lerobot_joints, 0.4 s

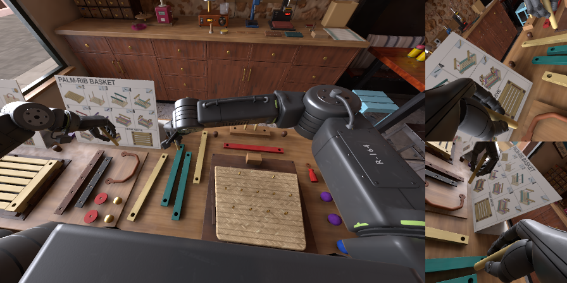R joints 89 4 -95 102 59 -62 56, 419 172 158, -1 -1 -100, 63 78 -1, 6, tips 12 29 104, 18 48 106, 4 46 105, -10 42 102, -23 43 92. L joints 118 101 -121 113 95 -53 -19, 418 425 152, 0 0 -100, -88 47 0, 6, tips 12 -28 105, 18 -48 106, 3 -45 105, -10 -41 102, -23 -42 92. Torso joints 708. Base. Camera 127 11 570, 59 6 -80, 10 -99 0
{"right_j1.pos": 89.3, "right_j2.pos": 4.3, "right_j3.pos": -94.9, "right_j4.pos": 102.2, "right_j5.pos": 58.6, "right_j6.pos": -62.1, "right_j7.pos": 55.9, "right_grip.pos": 7, "right_thumb_x.pos": 12.4, "right_thumb_y.pos": 29.1, "right_thumb_z.pos": 104.1, "right_index_x.pos": 18.1, "right_index_y.pos": 48.3, "right_index_z.pos": 105.7, "right_middle_x.pos": 3.5, "right_middle_y.pos": 46.3, "right_middle_z.pos": 104.9, "right_ring_x.pos": -10.4, "right_ring_y.pos": 41.9, "right_ring_z.pos": 102.5, "right_little_x.pos": -22.9, "right_little_y.pos": 43.5, "right_little_z.pos": 92.0, "left_j1.pos": 118.2, "left_j2.pos": 101.5, "left_j3.pos": -120.8, "left_j4.pos": 113.0, "left_j5.pos": 95.0, "left_j6.pos": -53.4, "left_j7.pos": -19.2, "left_grip.pos": 8, "left_thumb_x.pos": 12.3, "left_thumb_y.pos": -27.5, "left_thumb_z.pos": 105.0, "left_index_x.pos": 17.7, "left_index_y.pos": -47.9, "left_index_z.pos": 105.9, "left_middle_x.pos": 3.3, "left_middle_y.pos": -44.6, "left_middle_z.pos": 105.3, "left_ring_x.pos": -10.4, "left_ring_y.pos": -40.6, "left_ring_z.pos": 102.4, "left_little_x.pos": -23.3, "left_little_y.pos": -41.9, "left_little_z.pos": 92.1, "t1.pos": 708.1, "forward.pos": 0.0, "left.pos": 0.0, "turn_left.pos": 0.0}

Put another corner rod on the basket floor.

{"right_j1.pos": 88.5, "right_j2.pos": 3.5, "right_j3.pos": -95.3, "right_j4.pos": 101.5, "right_j5.pos": 57.3, "right_j6.pos": -61.2, "right_j7.pos": 55.7, "right_grip.pos": 0, "right_thumb_x.pos": 14.8, "right_thumb_y.pos": 35.3, "right_thumb_z.pos": 102.7, "right_index_x.pos": 17.5, "right_index_y.pos": 42.8, "right_index_z.pos": 103.8, "right_middle_x.pos": 3.5, "right_middle_y.pos": 47.0, "right_middle_z.pos": 104.9, "right_ring_x.pos": -10.4, "right_ring_y.pos": 41.8, "right_ring_z.pos": 102.5, "right_little_x.pos": -22.8, "right_little_y.pos": 43.4, "right_little_z.pos": 92.0, "left_j1.pos": 118.2, "left_j2.pos": 101.4, "left_j3.pos": -120.8, "left_j4.pos": 112.8, "left_j5.pos": 95.1, "left_j6.pos": -53.4, "left_j7.pos": -19.3, "left_grip.pos": 0, "left_thumb_x.pos": 12.7, "left_thumb_y.pos": -30.6, "left_thumb_z.pos": 104.2, "left_index_x.pos": 17.1, "left_index_y.pos": -45.0, "left_index_z.pos": 105.1, "left_middle_x.pos": 3.3, "left_middle_y.pos": -44.2, "left_middle_z.pos": 105.1, "left_ring_x.pos": -10.4, "left_ring_y.pos": -41.3, "left_ring_z.pos": 102.4, "left_little_x.pos": -23.2, "left_little_y.pos": -41.9, "left_little_z.pos": 92.1, "t1.pos": 708.2, "forward.pos": 0.0, "left.pos": 0.0, "turn_left.pos": 0.0}
